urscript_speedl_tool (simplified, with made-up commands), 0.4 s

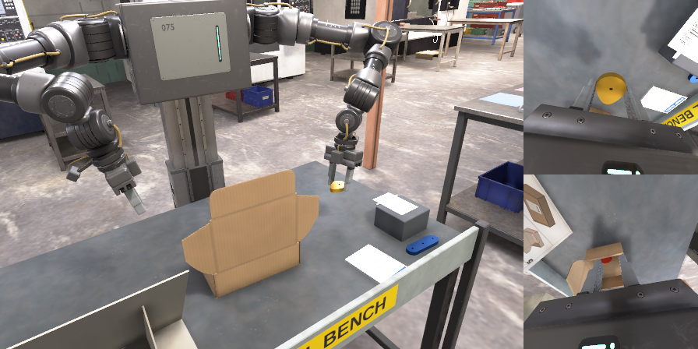R -319 428 715, 23 97 12, -45 0 89, 30. L 217 545 984, -13 98 -12, 68 0 -73, 49. Base. Camera 680, -2 45 89, 100 5 0

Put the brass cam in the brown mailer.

right: speedl(in_tool([0.000, 0.000, 0.000, 0.00, 0.00, 0.00]), a=5)
right: rq_move(185)
left: speedl(in_tool([-0.270, -0.039, 0.040, 0.04, 0.01, 0.26]), a=5)
left: rq_move(163)
set_base([0.000, 0.000, 0.000])
